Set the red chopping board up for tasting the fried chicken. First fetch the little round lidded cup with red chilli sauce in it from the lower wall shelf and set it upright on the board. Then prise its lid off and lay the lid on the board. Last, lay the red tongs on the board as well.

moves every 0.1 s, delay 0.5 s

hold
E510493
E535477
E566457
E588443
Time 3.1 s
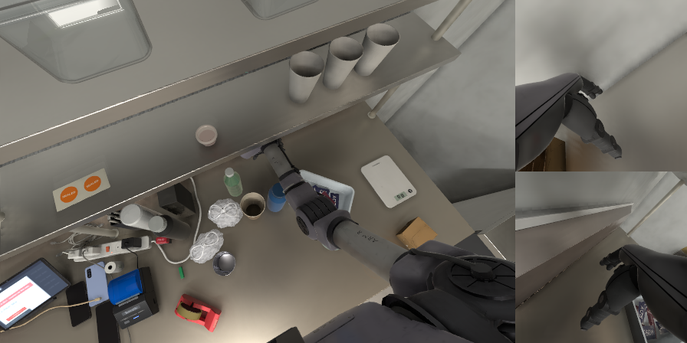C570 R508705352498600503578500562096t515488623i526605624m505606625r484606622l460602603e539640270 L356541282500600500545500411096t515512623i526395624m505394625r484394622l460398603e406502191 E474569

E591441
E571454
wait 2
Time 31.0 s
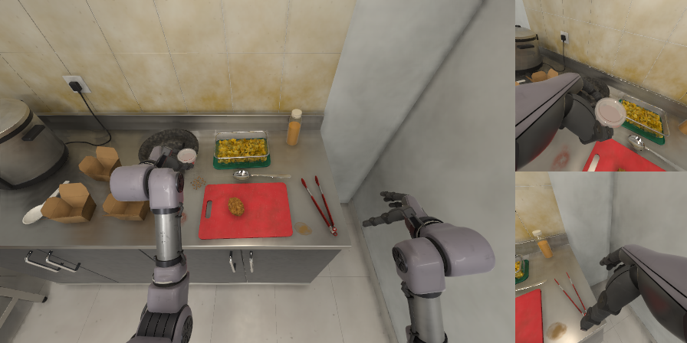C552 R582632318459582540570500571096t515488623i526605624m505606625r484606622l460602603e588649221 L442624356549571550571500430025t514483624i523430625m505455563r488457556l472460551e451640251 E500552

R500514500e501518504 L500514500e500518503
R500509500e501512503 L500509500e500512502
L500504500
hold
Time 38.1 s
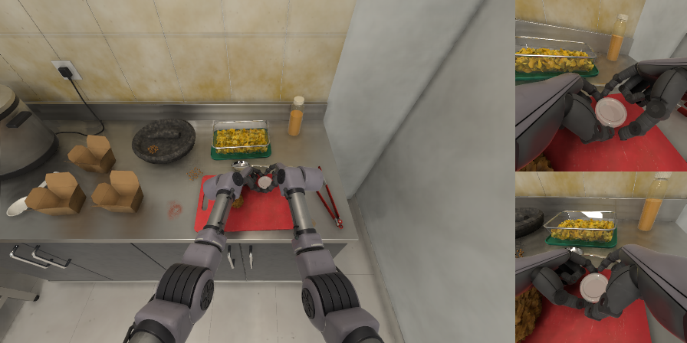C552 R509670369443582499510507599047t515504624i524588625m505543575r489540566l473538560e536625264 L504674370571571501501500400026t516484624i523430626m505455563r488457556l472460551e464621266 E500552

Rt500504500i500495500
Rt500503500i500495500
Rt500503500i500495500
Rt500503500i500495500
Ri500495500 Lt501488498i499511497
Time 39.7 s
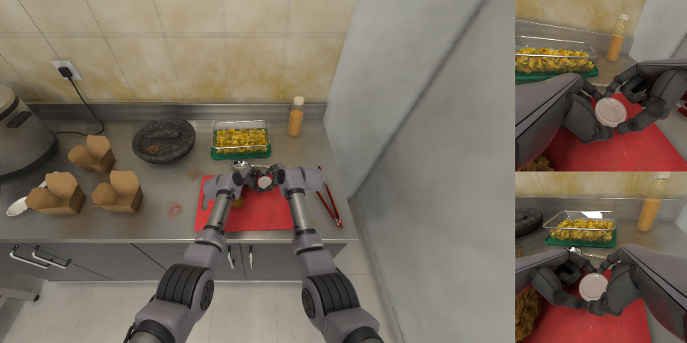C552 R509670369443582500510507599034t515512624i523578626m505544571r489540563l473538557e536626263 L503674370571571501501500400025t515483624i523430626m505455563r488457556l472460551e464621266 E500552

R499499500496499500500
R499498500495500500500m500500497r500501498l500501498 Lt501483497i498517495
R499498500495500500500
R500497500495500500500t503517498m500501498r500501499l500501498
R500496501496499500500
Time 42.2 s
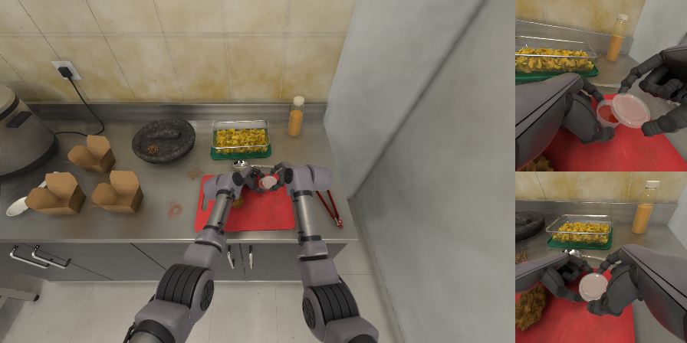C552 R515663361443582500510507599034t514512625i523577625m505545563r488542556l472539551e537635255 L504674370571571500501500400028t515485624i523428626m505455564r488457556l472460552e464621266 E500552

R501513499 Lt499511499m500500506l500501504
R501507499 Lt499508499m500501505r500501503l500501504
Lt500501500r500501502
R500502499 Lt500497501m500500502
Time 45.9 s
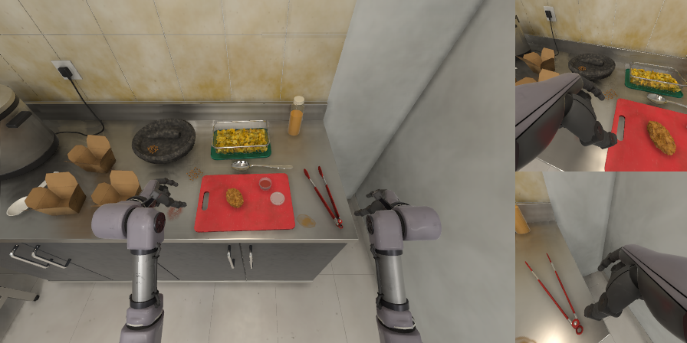C552 R592651332469589533577503563048t515503625i524589626m505544574r489540566l473537559e579649229 L432643335548580536561499421045t515495624i524413626m505456574r489460566l473462559e435651231 E500552

hold
R500500500
hold
L500500500
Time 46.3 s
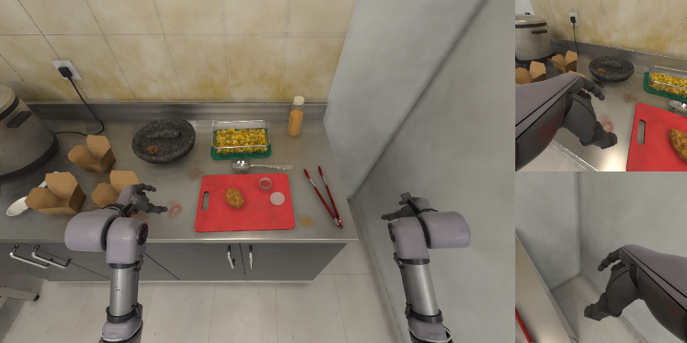C552 R610649325480591537589501545048t515503625i524589626m505544574r489540566l473537559e592646224 L420639329541582541570500429045t515495624i524413626m505456574r489460566l473462559e425651227 E500552

Rt500498500i500503500m500500504
Rt500494500i501508501m500505523
Rt500489499i501510500m500528544
Rt500488498i501508499m500552543
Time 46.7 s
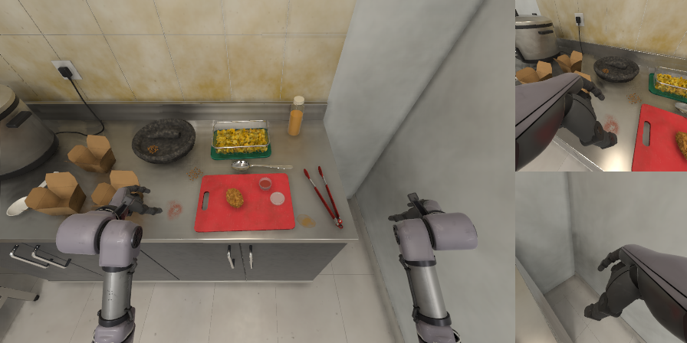C552 R612648325482591538590500543048t515503625i524589626m505544574r489540566l473537559e593645224 L419639328541582541571500429045t515495624i524413626m505456574r489460566l473462559e424651226 E500552

Rt500491498i501508498m500554525
Rt500495499m500533505
Rm500516500
hold
hold
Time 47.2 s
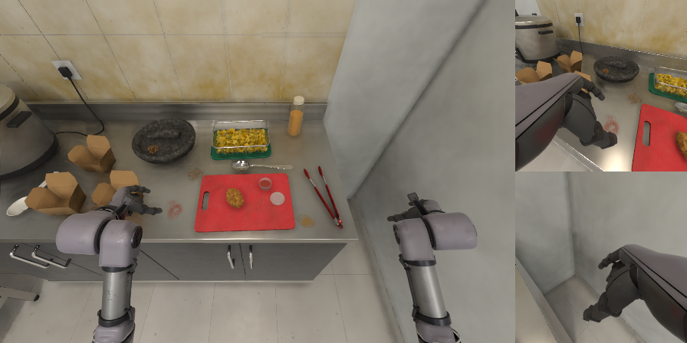C552 R612648325482591538590500543069t515495624i525598626m505558611r489540566l473537559e593646224 L419639328541582541571500429045t515495624i524413626m505456574r489460566l473462559e424651226 E500552

B502503499
B506510496
B512520492
B518529489
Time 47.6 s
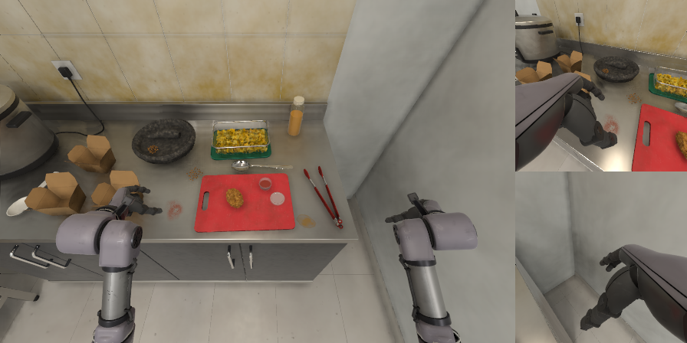C552 R612648325482591538590500543096t515488623i526605624m505605625r489540566l473537559e593646224 L419639328541582541571500429045t515495624i524413626m505456574r489460566l473462559e424651226 E500552

B524537486
B528544483
B532550480
B534554479
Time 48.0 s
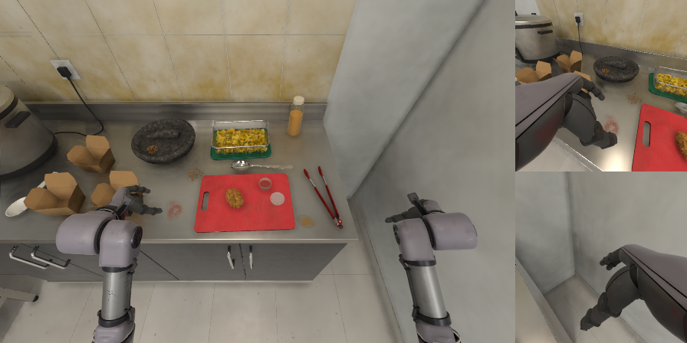C553 R612648325482591538590500543096t515488623i526605624m505607625r489540566l473537559e592645224 L419639328541582541571500429045t515495624i524413626m505456574r489460566l473462559e422651228 E500552

B536557478
B536558478
B537558477
B536555478
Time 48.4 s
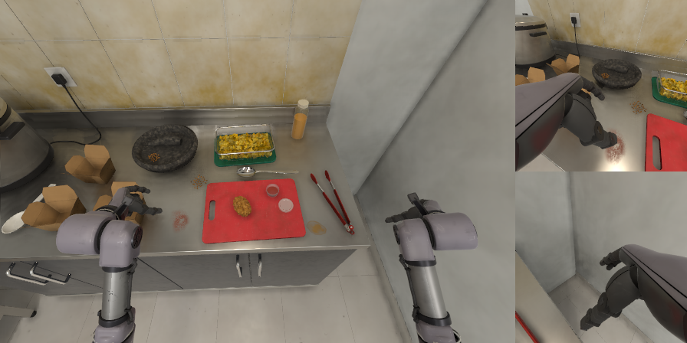C552 R612648325482591538590500543096t515488623i526605624m505607625r489540566l473537559e591645225 L419639328541582541571500429045t515495624i524413626m505456574r489460566l473462559e421651229 E500552

B534552479
B530547482
B525541484
B521533487
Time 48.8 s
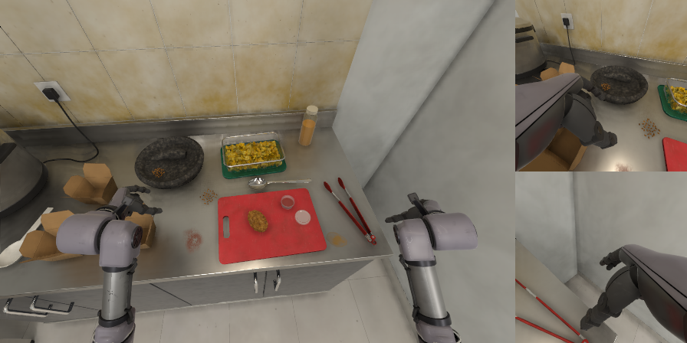C552 R612648325482591538590500543096t515488623i526605624m505607625r489540566l473537559e591645225 L419639328541582541571500429045t515495624i524413626m505456574r489460566l473462559e421651229 E500552

B515524491
B510516494
hold
hold
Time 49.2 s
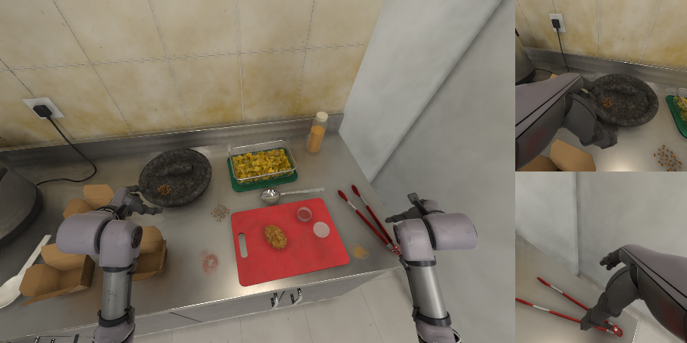C552 R612648325482591538590500543096t515488623i526605624m505607625r489540566l473537559e592646224 L419639328541582541571500429045t515495624i524413626m505456574r489460566l473462559e422651228 E500552

hold
hold
hold
hold
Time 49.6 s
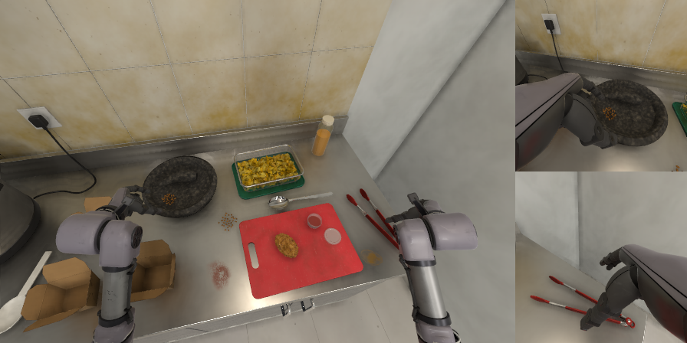C552 R612648325482591538590500543096t515488623i526605624m505607625r489540566l473537559e593646224 L419639328541582541571500429045t515495624i524413626m505456574r489460566l473462559e424651226 E500552

hold
hold
hold
hold
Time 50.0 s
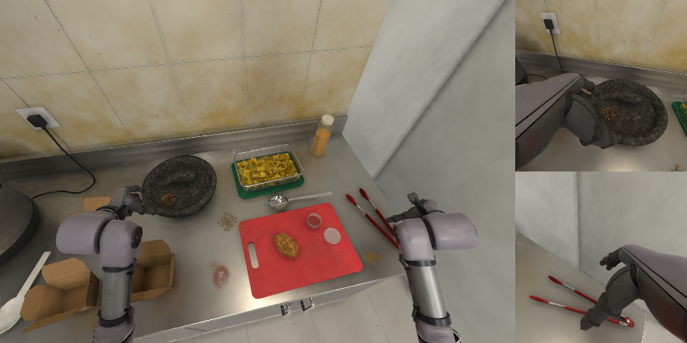C552 R612648325482591538590500543096t515488623i526605624m505607625r489540566l473537559e593645224 L419639328541582541571500429045t515495624i524413626m505456574r489460566l473462559e424651226 E500552

hold
hold
R497510503t500505501i500497501m500499500
R495520507t500509502i499493501m500496500
R492529510t500511501i499490501m500492500
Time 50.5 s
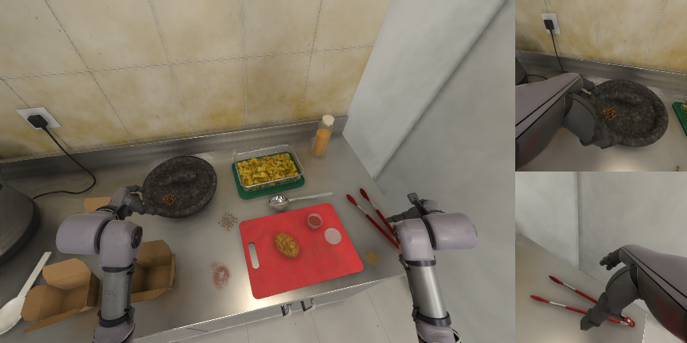C552 R612648325482591538590500543096t515488623i526605624m505607625r489540566l473537559e593646224 L419639328541582541571500429045t515495624i524413626m505456574r489460566l473462559e424651226 E500552

R491531511500501500500t500512500i499489500m500490500
R491531511t500504500i500496500m500489500
R493526509t500504500i500496500m500495500
R496515505i500497500m500495500
Rt500504500i500499500m500500499
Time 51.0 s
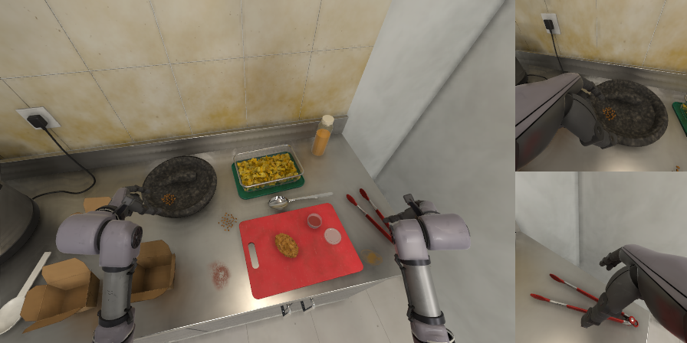C552 R611654327482591538590500543093t515494624i525600626m505604625r489540566l473537559e588648224 L419639328541582541571500429045t515495624i524413626m505456574r489460566l473462559e424651226 E500552

Rt500509500i500498500m500496500r500500499l500500499
Rt499500500i500499500m500498500r500500501l500501500
Rr500500501l500500501
Rt500496500l500500501
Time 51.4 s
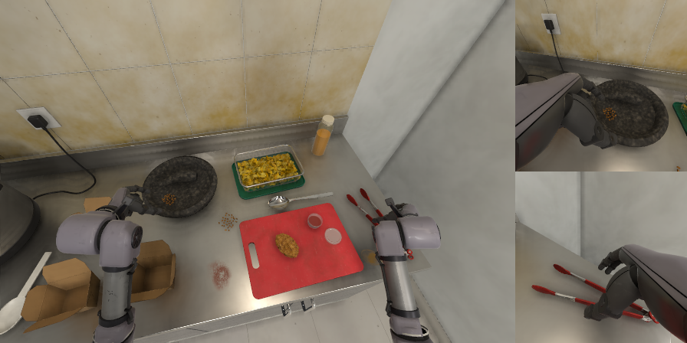C552 R607666331482591538590500543075t515503624i525592626m505593625r489540566l473537559e581650225 L419639328541582541571500429045t515495624i524413626m505456574r489460566l473462559e424651226 E500552

hold
R501500500
hold
hold
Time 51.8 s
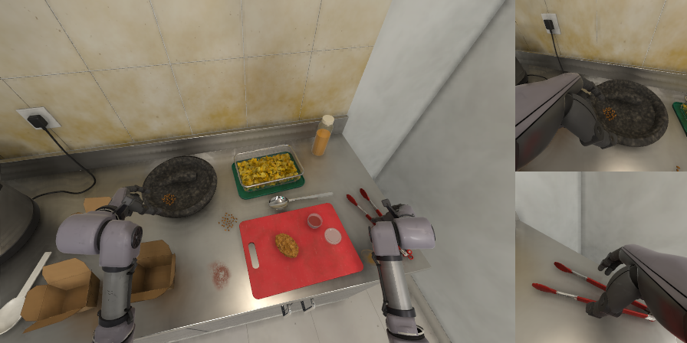C552 R607666331482591538591500542067t515507625i524589626m505590625r489540566l473538559e581650225 L419639328541582541571500429045t515495624i524413626m505456574r489460566l473462559e424651226 E500552

hold
R500506501
R499513502
R499517502
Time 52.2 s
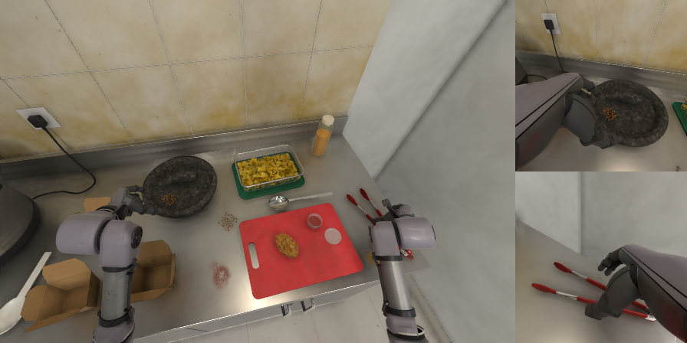C552 R608666331482591538591500542070t515505625i524589626m505590625r489540567l473538560e581650225 L419639328541582541571500429045t515495624i524413626m505456574r489460566l473462559e424651226 E500552

R499516503500501500500
R499514503
R499510502
R499506501
R500502500
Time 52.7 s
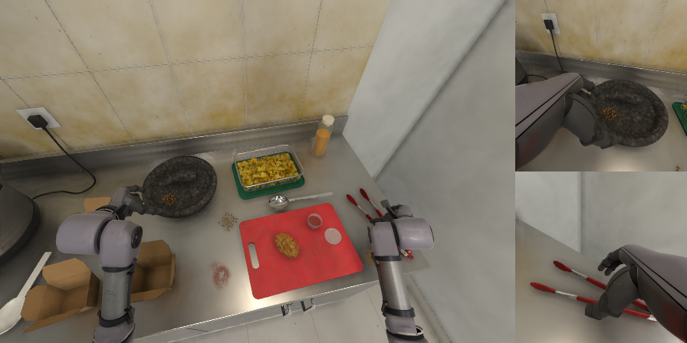C552 R607669331482591538591500542070t515505625i524589626m505590625r489540567l473538560e580651225 L419639328541582541571500429045t515495624i524413626m505456574r489460566l473462559e424651226 E500552

hold
hold
Rt500503500i500497500m500496500
Rt500504500i500496500m500495500
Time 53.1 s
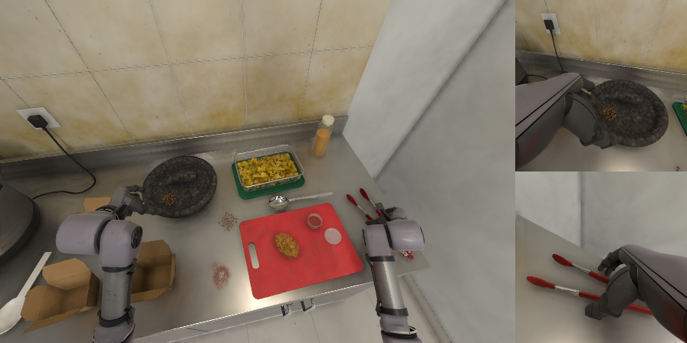C552 R607675332482591538591500542070t515505625i524589626m505590625r489540567l473538560e578651225 L419639328541582541571500429045t515495624i524413626m505456574r489460566l473462559e424651226 E500552

Rt500504500i500496500m500495500
Rt500504500i500496500m500495500
Rt500504500i500495500m500495500
Rt500504500i500495500m500495500
Rt500504500i500495500m500495500
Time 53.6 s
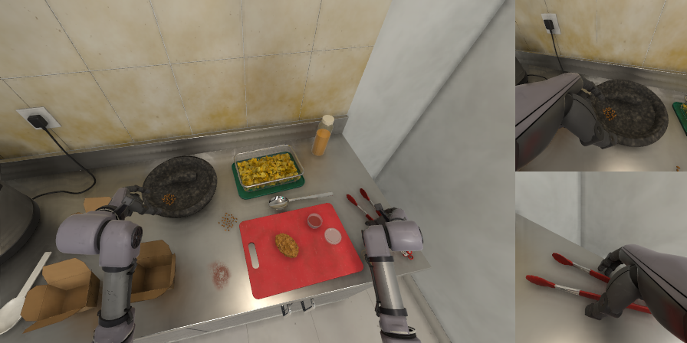C552 R607675332483591538591500542067t515506625i524588626m505588625r489540567l473538560e578651225 L419639328541582541571500429045t515495624i524413626m505456574r489460566l473462559e424651226 E500552

Rt500504500i500495500m500495500
Rt500504500i500495500m500495500
Rt500504500i500495500m500495500
Rt500504500i500500499m500495500
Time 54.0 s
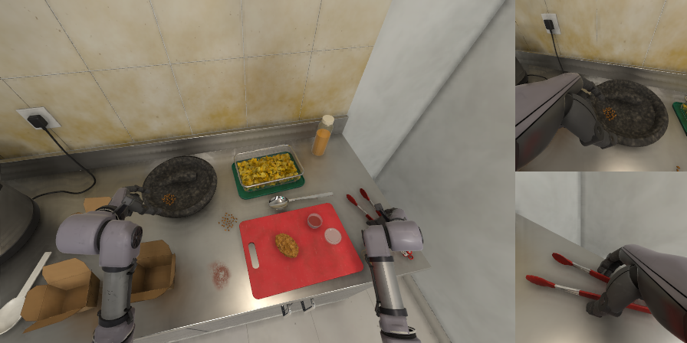C552 R607675332483591538591500542056t515511625i524582626m505581625r489540567l473538560e578651225 L419639328541582541571500429045t515495624i524413626m505456574r489460566l473462559e424651226 E500552

Rt500502500i500498500m500499500r500500499
Rt500509499i500495500m500497499r500500498l500500498
Rt501515497i499492499m500494498r500500497
Rt501517496i499491498m500492497r500500497l500500497
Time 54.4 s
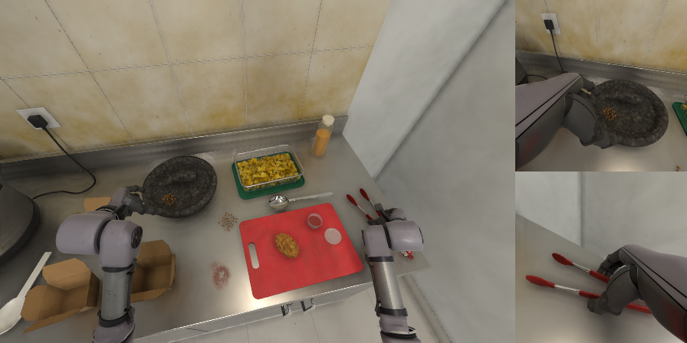C552 R607675332483591538591500542045t515516625i523577626m505575625r489540567l473538560e578651225 L419639328541582541571500429045t515495624i524413626m505456574r489460566l473462559e424651226 E500552

Rt501516497i499490498m500490497r500500497
Rt500510498i499491499m500491498r500500497l500500498
Rt500508499i499492499m500492499r500500497l500500498
Rt500508499i499493499m500493499r500500497l500500498
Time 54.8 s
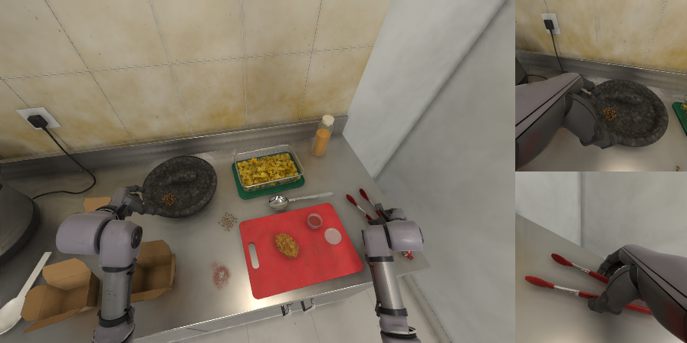C552 R607675332483591538591500542037t515521624i523573625m505572625r489540565l473538558e578651225 L419639328541582541571500429045t515495624i524413626m505456574r489460566l473462559e424651226 E500552

R500494500t501509498i500494499m500494499r500501497l500500498
R500485500t501510498i500494499m500494499r500501497l500501498
R500476500t501510498i500494499m500494499l500501498
R501471501t501509498i500494499m500494499r500501498l500501498
